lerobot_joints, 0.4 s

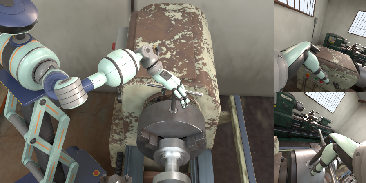R joints 32 128 -25 110 -104 81 -91, 340 -662 49, 10 -18 -98, 13 -97 19, 96, tips 15 -12 123, 21 105 125, 4 106 126, -12 107 121. L joints 100 38 -35 119 92 -85 91, 388 46 219, -5 -76 -65, -98 17 -12, 96, tips 15 12 123, 21 -106 124, 4 -106 125, -13 -107 122. Torso joints 490. Camera -443 -1334 1101, 47 53 -71, 75 -67 -1
{"right_j1.pos": 31.6, "right_j2.pos": 128.1, "right_j3.pos": -25.3, "right_j4.pos": 109.7, "right_j5.pos": -103.9, "right_j6.pos": 81.0, "right_j7.pos": -91.0, "right_grip.pos": 100, "right_thumb_x.pos": 15.2, "right_thumb_y.pos": -12.3, "right_thumb_z.pos": 122.9, "right_index_x.pos": 21.2, "right_index_y.pos": 104.6, "right_index_z.pos": 124.6, "right_middle_x.pos": 4.1, "right_middle_y.pos": 106.4, "right_middle_z.pos": 125.7, "right_ring_x.pos": -12.4, "right_ring_y.pos": 106.8, "right_ring_z.pos": 121.4, "left_j1.pos": 99.7, "left_j2.pos": 38.2, "left_j3.pos": -35.1, "left_j4.pos": 118.8, "left_j5.pos": 91.6, "left_j6.pos": -85.5, "left_j7.pos": 91.2, "left_grip.pos": 100, "left_thumb_x.pos": 15.0, "left_thumb_y.pos": 12.0, "left_thumb_z.pos": 123.1, "left_index_x.pos": 21.1, "left_index_y.pos": -105.6, "left_index_z.pos": 124.2, "left_middle_x.pos": 4.0, "left_middle_y.pos": -106.2, "left_middle_z.pos": 125.3, "left_ring_x.pos": -12.6, "left_ring_y.pos": -106.9, "left_ring_z.pos": 121.5, "t1.pos": 490.2}

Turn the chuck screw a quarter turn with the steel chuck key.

{"right_j1.pos": 45.3, "right_j2.pos": 126.9, "right_j3.pos": -34.0, "right_j4.pos": 109.6, "right_j5.pos": -98.0, "right_j6.pos": 64.5, "right_j7.pos": -128.6, "right_grip.pos": 100, "right_thumb_x.pos": 15.2, "right_thumb_y.pos": -12.3, "right_thumb_z.pos": 122.9, "right_index_x.pos": 21.1, "right_index_y.pos": 105.4, "right_index_z.pos": 124.2, "right_middle_x.pos": 4.0, "right_middle_y.pos": 106.6, "right_middle_z.pos": 125.7, "right_ring_x.pos": -12.3, "right_ring_y.pos": 107.0, "right_ring_z.pos": 121.4, "left_j1.pos": 99.4, "left_j2.pos": 38.4, "left_j3.pos": -35.1, "left_j4.pos": 118.6, "left_j5.pos": 91.6, "left_j6.pos": -85.4, "left_j7.pos": 90.9, "left_grip.pos": 100, "left_thumb_x.pos": 15.0, "left_thumb_y.pos": 12.0, "left_thumb_z.pos": 123.1, "left_index_x.pos": 21.1, "left_index_y.pos": -105.6, "left_index_z.pos": 124.2, "left_middle_x.pos": 4.0, "left_middle_y.pos": -106.2, "left_middle_z.pos": 125.3, "left_ring_x.pos": -12.6, "left_ring_y.pos": -106.9, "left_ring_z.pos": 121.5, "t1.pos": 490.2}
